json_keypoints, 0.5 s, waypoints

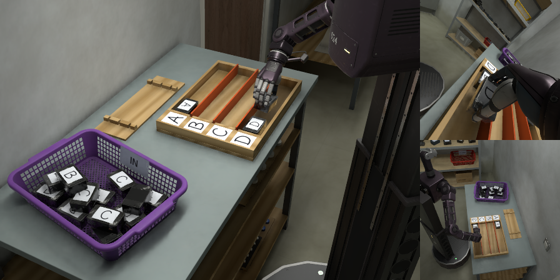R 114 -389 86, 15 16 -98, 64 74 22, 79, tips 13 -9 104, 18 83 106, 3 83 106, -11 83 102, -23 79 90. Base. Camera 606 836 924, -19 -77 -61, -97 23 1
{"arm": {"points": [96.3, -408.8, 203.0, 83.0, -426.0, 75.1, 145.7, -352.9, 96.8], "thumb": [13.1, -8.6, 103.8], "index": [17.8, 82.5, 106.2], "middle": [3.3, 82.8, 105.5], "ring": [-10.7, 83.1, 102.5], "little": [-23.0, 79.5, 90.0]}, "base": [0.0, 0.0, 0.000]}

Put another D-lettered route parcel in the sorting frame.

{"arm": {"points": [101.2, -407.9, 189.8, 90.0, -419.6, 63.8, 143.4, -357.7, 81.0], "thumb": [13.5, 8.3, 107.2], "index": [17.7, 77.4, 107.2], "middle": [3.8, 78.9, 105.9], "ring": [-10.1, 80.2, 103.3], "little": [-22.9, 79.6, 89.6]}, "base": [0.1, -0.1, 0.000]}
